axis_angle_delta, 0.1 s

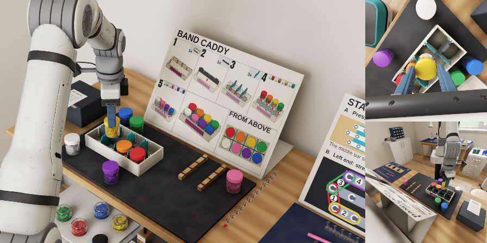R 644 59 129, 0 0 -100, 94 35 0, 41. Camera -441 -355 954, 80 16 -58, 23 -97 5

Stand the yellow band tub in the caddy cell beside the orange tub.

position: -0.2 0.3 -0.2; rotation: 0.83 0.55 -0.10 0.2; gripper: 3.1
